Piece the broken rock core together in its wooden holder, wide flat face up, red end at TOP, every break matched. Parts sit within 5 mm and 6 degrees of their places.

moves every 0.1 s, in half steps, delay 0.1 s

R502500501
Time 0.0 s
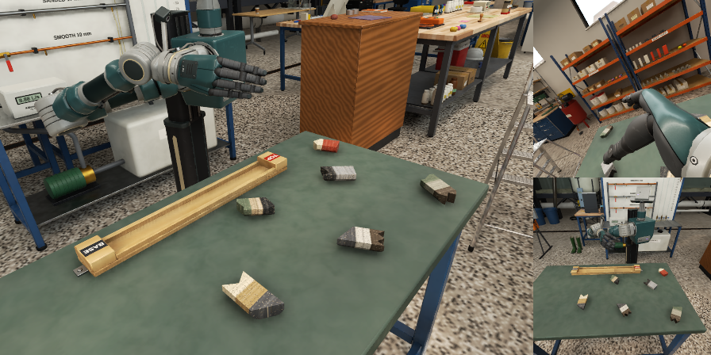C529 R490543440586533540547480414096t515488623i521606624m504606625r487607622l472604602e369571470

Rm500498500
Ri498500500m500481499r500489501l500498501
Ri496500500m500456485r500458494l502476507
Ri495500500m502444462r502436467l506446496
Rm502457456r503448447l507438468
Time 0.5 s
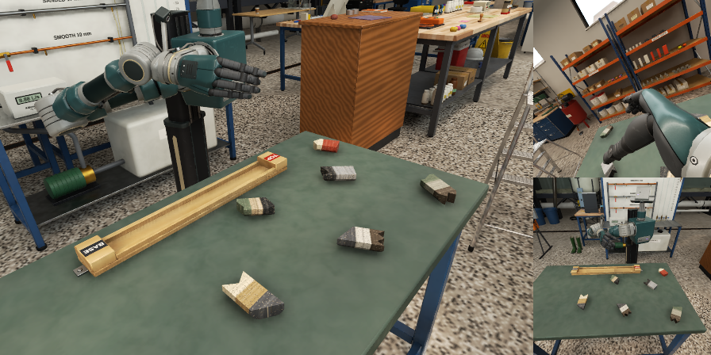C529 R490543440586533540547480414087t515488623i518605624m504574618r487579621l473591608e369571470

Ri498500500m502481468r502476454l504461454
Rm501495486r501496475l502487462
Rm500499493r500500493l500501483
Rm500500495
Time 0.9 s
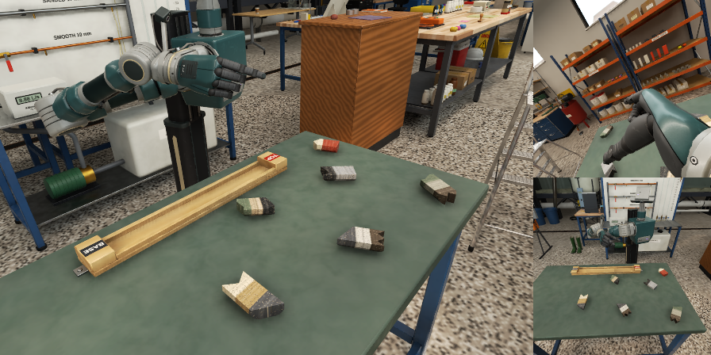C529 R490543440586533540547480414072t515488623i516605624m506543579r490540569l478539563e369571470

Rr500500498 B497498503
Rl501500499 B489494511
B478487523
B467479535
